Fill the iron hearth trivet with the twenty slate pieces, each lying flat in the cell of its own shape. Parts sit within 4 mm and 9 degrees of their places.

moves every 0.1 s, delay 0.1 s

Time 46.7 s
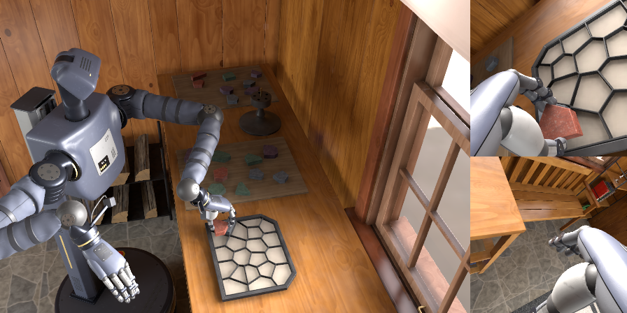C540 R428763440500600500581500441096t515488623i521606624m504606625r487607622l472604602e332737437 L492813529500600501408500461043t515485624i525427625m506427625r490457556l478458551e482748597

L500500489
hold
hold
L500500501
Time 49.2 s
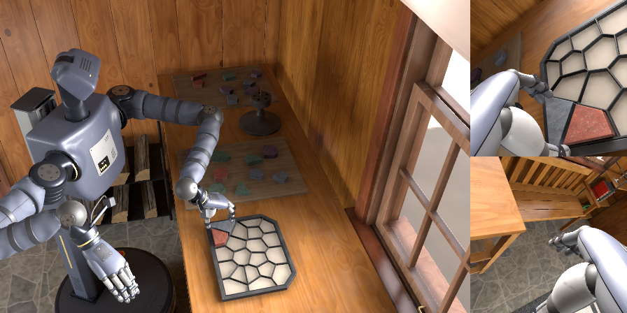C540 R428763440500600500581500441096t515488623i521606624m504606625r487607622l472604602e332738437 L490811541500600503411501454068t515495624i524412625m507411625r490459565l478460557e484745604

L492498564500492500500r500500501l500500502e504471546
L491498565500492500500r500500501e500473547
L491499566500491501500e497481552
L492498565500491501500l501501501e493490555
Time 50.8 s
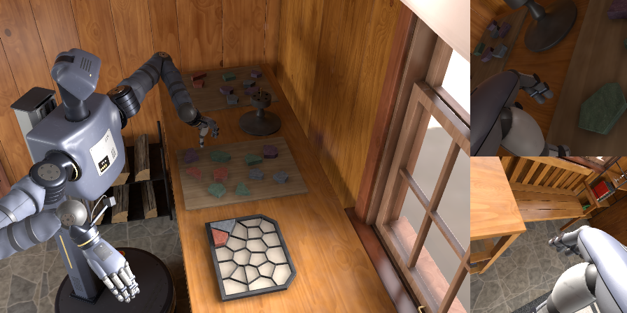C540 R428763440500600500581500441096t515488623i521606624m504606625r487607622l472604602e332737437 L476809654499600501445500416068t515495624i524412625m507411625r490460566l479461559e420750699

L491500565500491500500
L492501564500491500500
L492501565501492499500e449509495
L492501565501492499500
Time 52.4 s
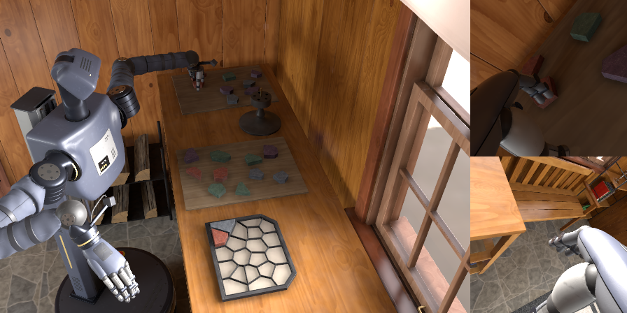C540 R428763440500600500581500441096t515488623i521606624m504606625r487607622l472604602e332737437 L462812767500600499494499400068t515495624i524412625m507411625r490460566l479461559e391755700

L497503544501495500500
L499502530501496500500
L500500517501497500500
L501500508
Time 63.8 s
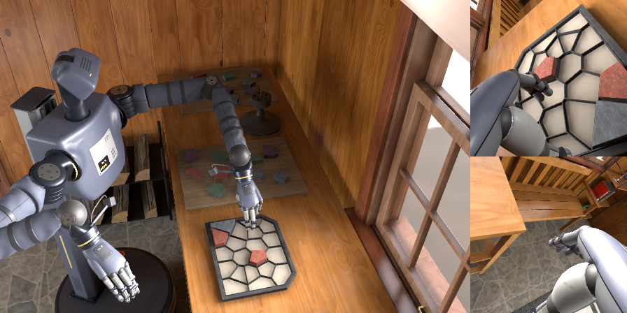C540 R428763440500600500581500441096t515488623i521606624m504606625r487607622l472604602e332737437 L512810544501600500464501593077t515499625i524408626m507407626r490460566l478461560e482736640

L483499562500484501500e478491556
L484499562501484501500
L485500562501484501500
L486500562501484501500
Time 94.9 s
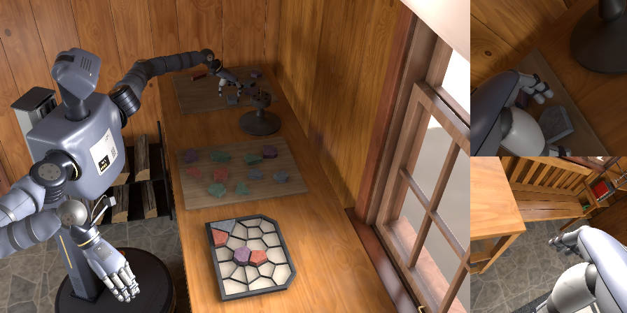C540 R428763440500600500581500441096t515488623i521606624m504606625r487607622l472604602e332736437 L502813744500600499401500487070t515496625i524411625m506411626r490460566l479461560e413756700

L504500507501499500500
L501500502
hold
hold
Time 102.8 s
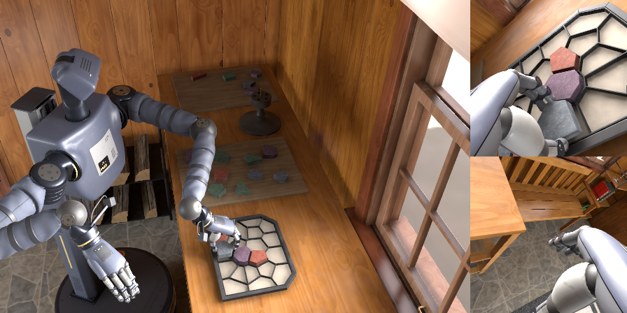C540 R428763440500600500581500441096t515488623i521606624m504606625r487607622l472604602e332737437 L496817511500600500403500476047t516487624i524423625m506426625r490457556l478458551e477752584

hold
hold
L500501501t500490499i499507499m500504499
Lt500497500i500502500m500501500e500507502
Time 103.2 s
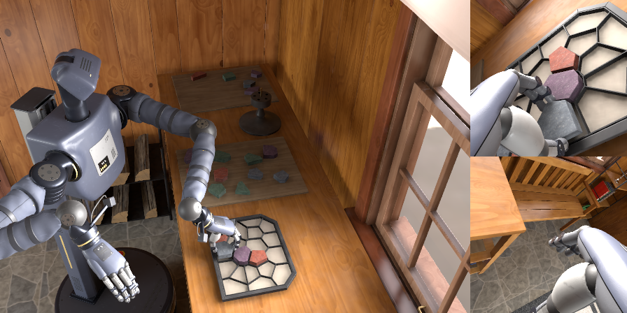C540 R428763440500600500581500441096t515488623i521606624m504606625r487607622l472604602e332737437 L496817511500600500403500476047t516487624i524423625m506426625r490457556l478458551e477752584

Lt500501500i500499500m500499500
L500498500t500502500i500498500m500498500e499508500
L500497500t500503500i500496500m500497500
L499497500t500506500i500493500m500490500r500501502l500501501
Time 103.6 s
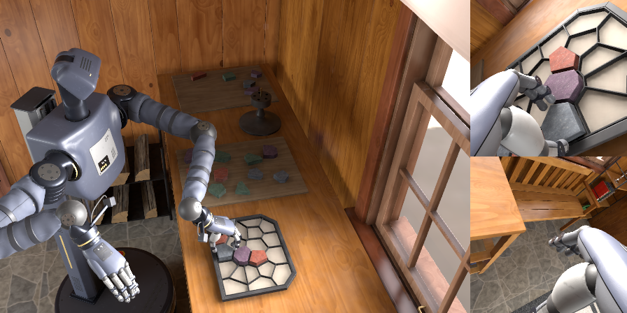C540 R428763440500600500581500441096t515488623i521606624m504606625r487607622l472604602e332736437 L496817511500600500403500476052t516489624i524421625m506424625r490457556l478458551e477755585

L500494500t500513500i500486500m500483500r500501504l500501502
L500490501t500513500i500485500m500482500l501502505
L496487507500501500500t500508500r500501506l501501503e505486508
L492486515500504500500r500500504l501502504e508485514
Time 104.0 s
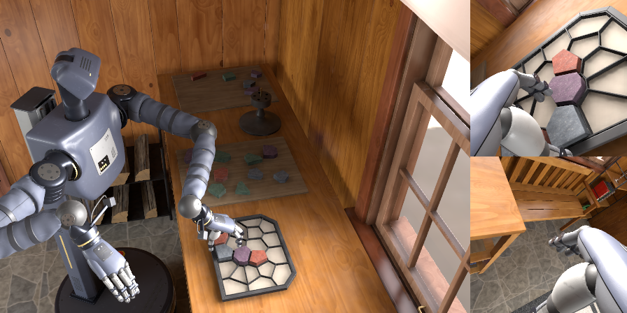C540 R428763440500600500581500441096t515488623i521606624m504606625r487607622l472604602e332737437 L495813512500600500403500476084t515503625i524404625m507404626r490459561l478460555e478752586

L486485528500508500500r500500503e512488529
L479486541500511500500r500500502l501501503e514489542
Re501502500 L475485549500513500500r500500502e512487549
L472485552501514501500r500500502e510486551
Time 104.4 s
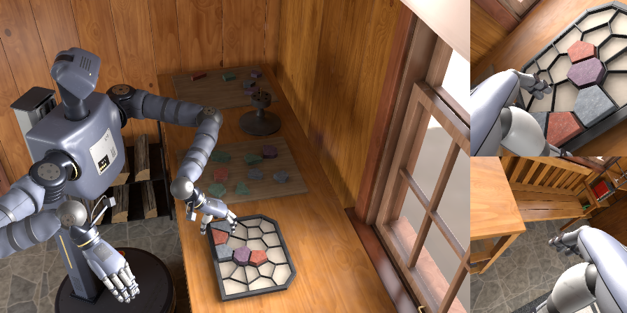C540 R428763440500600500581500441096t515488623i521606624m504606625r487607622l472604602e332736437 L487807528501600499400501491085t515503625i524403625m506403626r490459565l479461558e484746603

L472484552501514501500r500501501l500500501
L473484550501514501500r500501501
L476487545501513501500
L480489537501510501500
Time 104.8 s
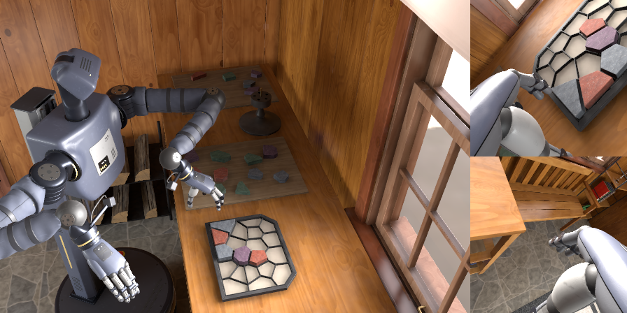C540 R428763440500600500581500441096t515488623i521606624m504606625r487607622l472604602e332737437 L476800549500600500401500512085t515503625i524403625m506403626r490460566l479461559e485742625

L486493525500507501500
L492496514500504500500
L497498506501502500500
hold
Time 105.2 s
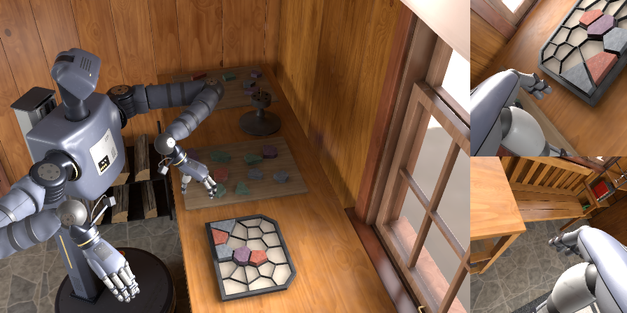C540 R428763440500600500581500441096t515488623i521606624m504606625r487607622l472604602e332737437 L471798557500600500402500519085t515503625i524403625m506403626r490460566l479461559e484740633

hold
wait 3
Rr500499500
Ri501500500m501500500r500480501l501492504
Ri502500500m502500500r501448487l503463506
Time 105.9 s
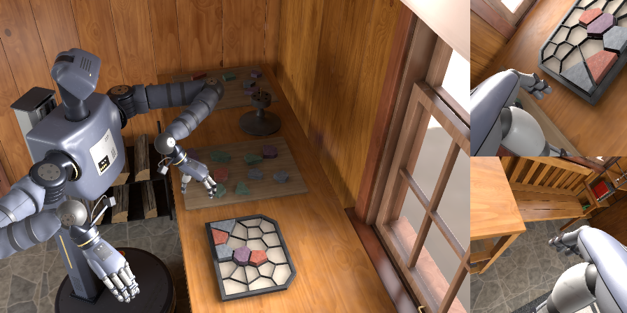C540 R428763440500600500581500441096t515488623i521606624m504606625r487605622l472604602e332737437 L472798557500600500402500519085t515503625i524403625m506403626r490460566l479461559e484740633

Ri502500500r502439457l507439486
Rr502461448l506449460
Rr502488463l504476457
Rr501499489l500497473
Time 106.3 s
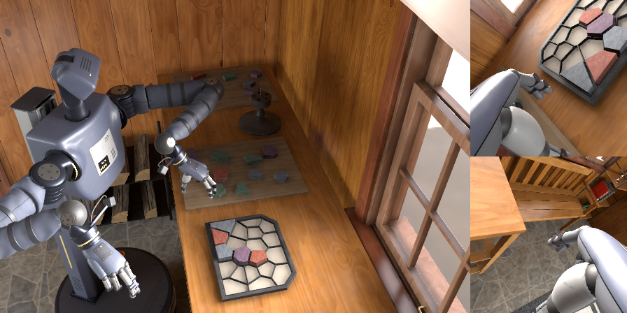C540 R428763440500600500581500441096t515488623i523606624m506606625r490540575l479539578e332737437 L472798557500600500402500519085t515503625i524403625m506403626r490460566l479461559e484740633

Rr500500498
Rr500500498l500500496 B499500501
Rr500500496 B495500507
Rr500500498 B487500520
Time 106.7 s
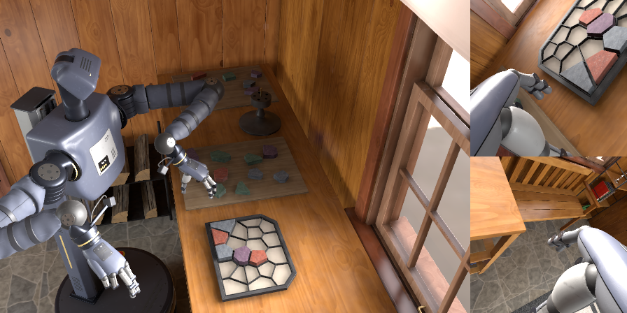C540 R429763440500600500581500441096t515488623i523606624m506606625r490540568l478539561e332737437 L471798557500600500402500519085t515503625i524403625m506403626r490460566l479461559e483740634

Rr500500499 B478499535
R498498503 B470499549
R499498503 L498499503 B463498558
B457497566
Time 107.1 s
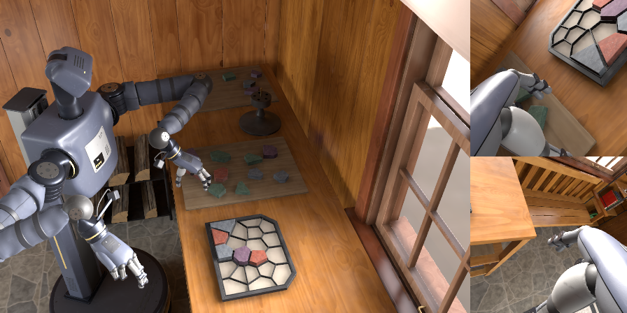C540 R433763451500600500587500451096t515488623i523606624m506606625r490540567l478539560e339737437 L462798572500600500400500508085t515503625i524403625m506403626r490460566l479461559e462740653

B454497571
L498499500 B453497571
R499500500 L499499500 B454497570
B456497568
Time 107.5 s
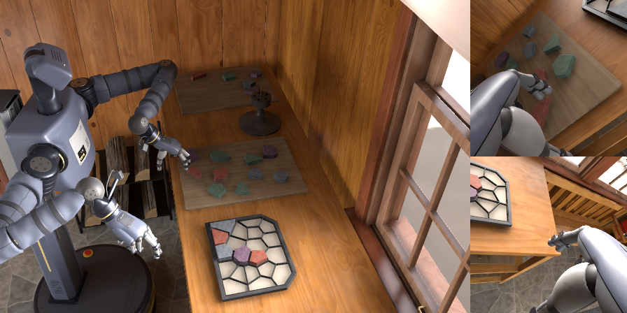C540 R438763473500600500596500470096t515488623i523606624m506606625r490540567l478539560e350737439 L440798598500600500401500486085t515503625i524403625m506403626r490460566l479461559e422740676

B460498561
B466498551
B473499540
B482499527
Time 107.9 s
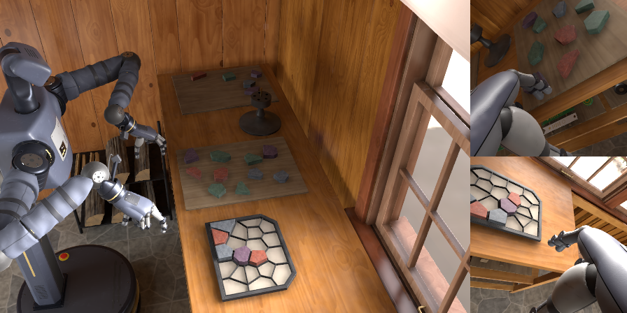C540 R438763491500600500599500488096t515488623i523606624m506606625r490540567l478539560e357737441 L418798614500600500405500469085t515503625i524403625m506403626r490460566l479461559e389740687

R501501499 L502501499 B492499512
R502501498 L502501498 B499500505
Le501496499 B503500507
Re500500500 B505500515
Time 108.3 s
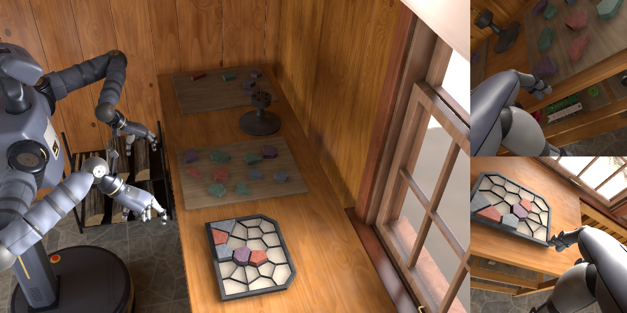C540 R438763494500600500600500491096t515488623i523606624m506606625r490540567l478539560e359738442 L414798617500600500406500465085t515503625i524403625m506403626r490460566l479461559e385740688

B507500523
L500500502 B510500530
R500501502 B512500536
B514500542
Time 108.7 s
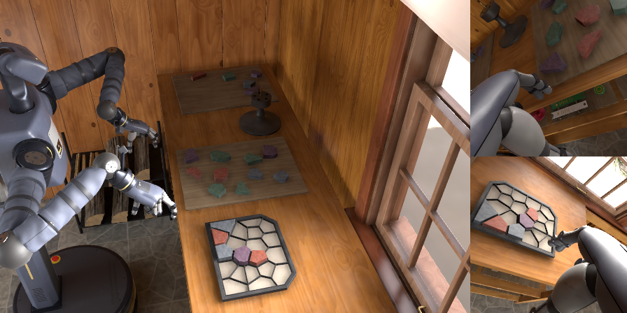C540 R447763504500600500600500499096t515488623i523606624m506606625r490540567l478539560e373737447 L414798625500600500409500458085t515503625i524403625m506403626r490460566l479461559e379739695

R501500501 B515500548
L499500501 B517500553
B519501559
B522501564
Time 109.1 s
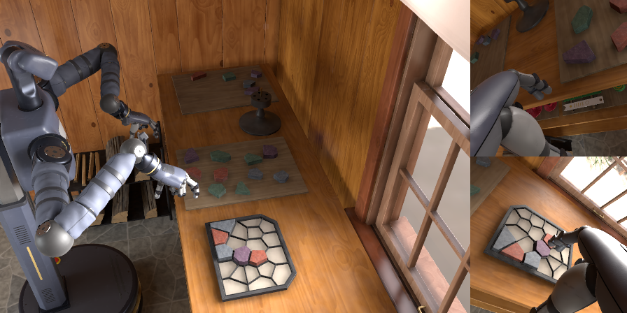C540 R463763526500600500599500513096t515488623i523606624m506606625r490540567l478539560e400737459 L412798640500600500416500446085t515503625i524403625m506403626r490460566l479461559e366739705

R501500502 B523501569
B524501573
B525502577
B526502580
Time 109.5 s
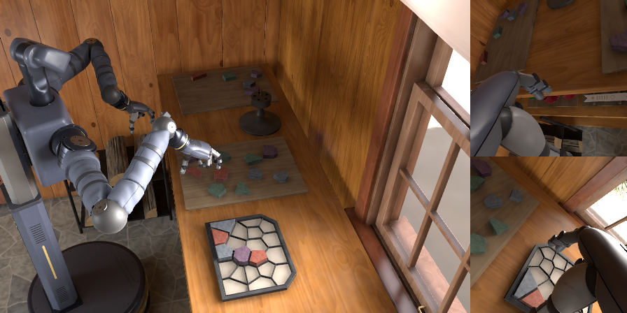C540 R480763560500600500594500533096t515488623i523606624m506606625r490540567l478539560e433737483 L407798661500600500429500429085t515503625i524403625m506403626r490460566l479461559e348739716

B527502582
B528502584
B528502586
B528503586
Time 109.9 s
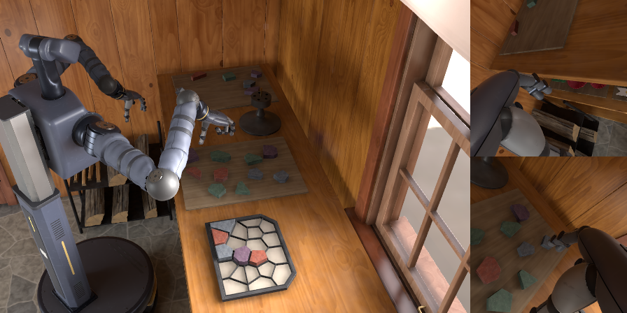C540 R490763604500600500583500556096t515488623i523606624m506606625r490540567l478539560e463737518 L394798684500600500449500414085t515503625i524403625m506403626r490460566l479461559e323739722

B528503586
B528503585
B528503583
B528503581
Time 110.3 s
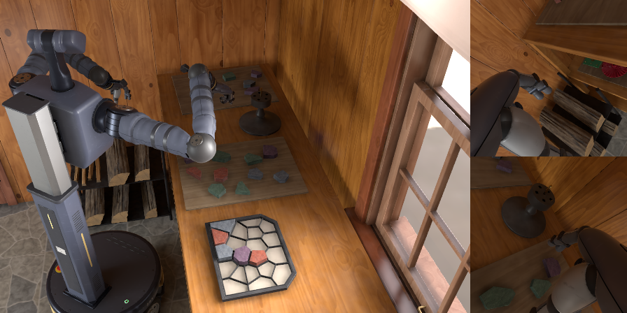C540 R488763652500600500566500575096t515488623i523606624m506606625r490540567l478539560e485737562 L374798704500600500473500404085t515503625i524403625m506403626r490460566l479461559e296739723

B527502578
B526502575
B524502573
B523502569
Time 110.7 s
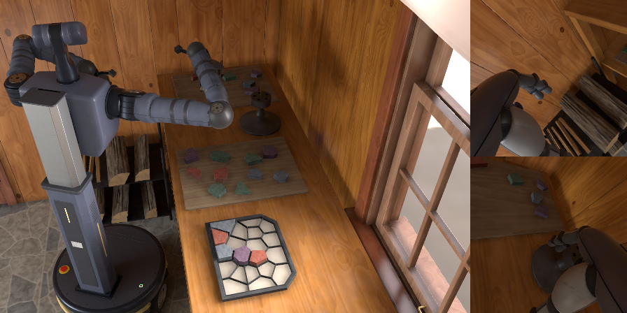C540 R475763694500600500546500589096t515488623i523606624m506606625r490540567l478539560e494737605 L353798718500600500496500400085t515503625i524403625m506403626r490460566l479461559e273739717

B522502564
B521502560
B519502555
R500500499 B517502549
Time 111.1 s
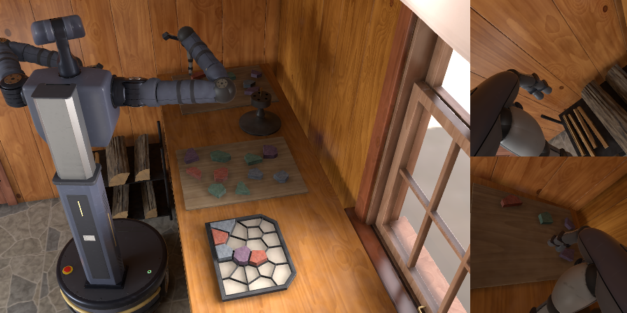C540 R458763726500600500528500596096t515488623i523606624m506606625r490540567l478539560e494737640 L333798725500600500516500401085t515503625i524403625m506403626r490460566l479461559e256739709

B515501544
B513501538
B510501532
R501500499 B508501526
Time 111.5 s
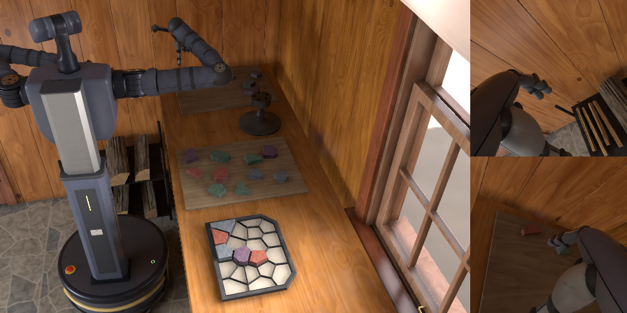C540 R443763744500600500515500599096t515488623i523606624m506606625r490540567l478539560e490737662 L320798728500600500528500404085t515503625i524403625m506403626r490460566l479461559e246739703

L501499499 B506501520
B504501514
R501500499 L501500500
L501500500
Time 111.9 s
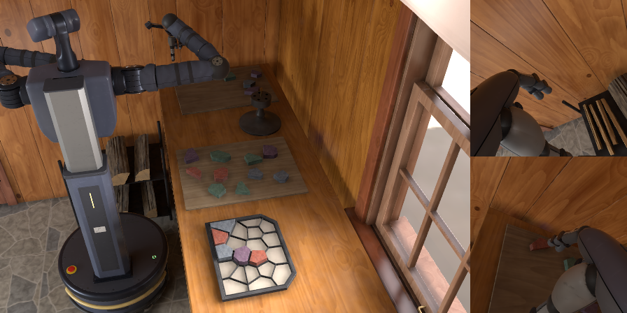C540 R437763751500600500510500599096t515488623i523606624m506606625r490540567l478539560e489737669 L314798728500600500533500406085t515503625i524403625m506403626r490460566l479461559e243739700

hold
hold
hold
R503502505500502500500t500502501i500496501m500498500 B500500500
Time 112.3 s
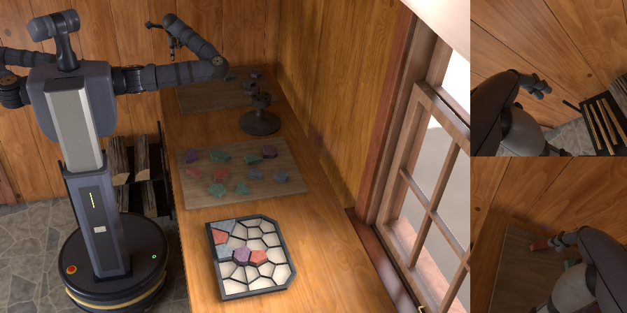C540 R438763750500600500510500599096t515488623i523606624m506606625r490540567l478539560e489737669 L315798728500600500533500406085t515503625i524403625m506403626r490460566l479461559e243739700

R509506511500505500500t500510501i500492501m500489500
R518513520500510500500t500511501m500488500
R525520529500514500500t500506500i501495500m500495500
R529526535500517500500t500501500i500499500
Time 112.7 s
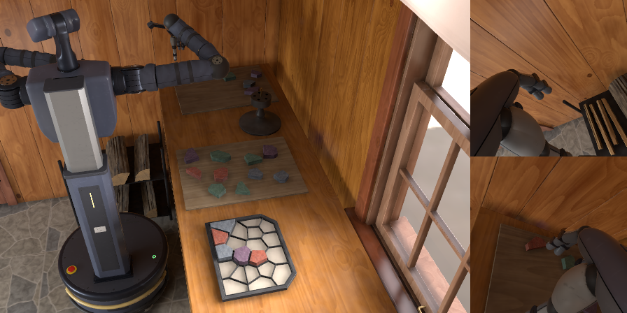C540 R443767757500600500521500598084t515498624i523597625m506596625r490540567l478539560e488738673 L315798728500600500533500406085t515503625i524403625m506403626r490460566l479461559e243739700

R531529538500518500500t500509501i500495501m500496500r500500498l500501498
R531530538501519499500t500502500i500497500m500497500r500500499l500501499
R531531537501519499500t500508500i500497500m500497500
R532532537501518499500t500497500i500500499m501500500r500500501
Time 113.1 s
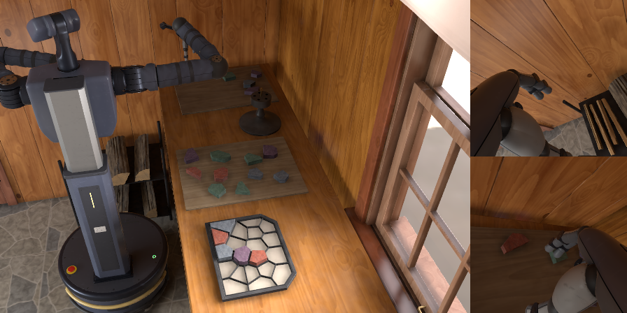C540 R457780773500600500547500588076t515502625i523593626m506593625r490540565l478539559e486745683 L315798728500600500533500406085t515503625i524403625m506403626r490460566l479461559e243739700

R532532538500518499500i500501500
R531533538500519500500m500501500
R531534538501519500500
R532535538501519499500
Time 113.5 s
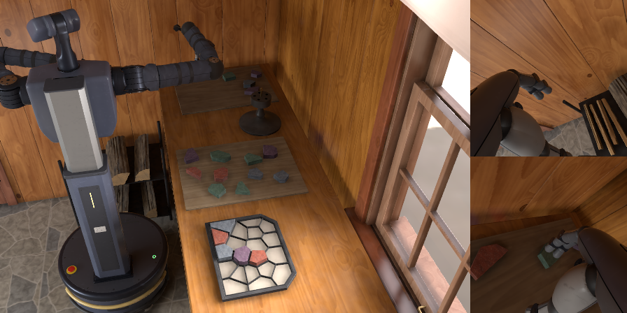C540 R470794789499600499569501572079t515500625i524594626m506594625r490540566l478540559e480755697 L315798728500600500533500406085t515503625i524403625m506403626r490460566l479461559e243739700

R531535537501518499500e475519535
R526531533501516499500
R521526527501513499500
R514519518501509499500
